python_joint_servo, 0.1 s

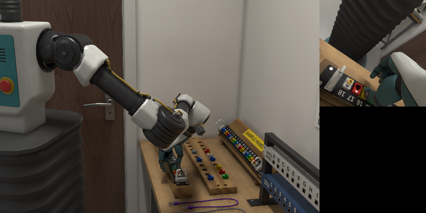R joints -4 52 97 87 -102 -106, 278 -405 66, 0 -1 -100, -42 91 -1, 11, tips 16 30 123, 15 69 126, 6 43 74, -10 40 66, -21 39 59. Torso joints 444. Base. Camera -981 -706 677, 93 25 -28, 26 -96 1
arm.servo_j([-0.062, 0.915, 1.689, 1.518, -1.778, -1.841])
arm.gripper.move(0.011)
arm.move_thumb(0.016, 0.030, 0.123)
arm.move_index(0.015, 0.069, 0.126)
arm.move_middle(0.006, 0.043, 0.074)
arm.move_ring(-0.010, 0.040, 0.066)
arm.move_little(-0.021, 0.039, 0.059)
torso.move(0.444)
base.move(0.000, 0.000, 0.000)

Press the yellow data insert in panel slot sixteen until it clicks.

arm.servo_j([-0.057, 0.900, 1.664, 1.515, -1.787, -1.861])
arm.gripper.move(0.021)
arm.move_thumb(0.013, 0.020, 0.126)
arm.move_index(0.015, 0.068, 0.126)
arm.move_ring(-0.010, 0.040, 0.065)
arm.move_little(-0.022, 0.039, 0.059)
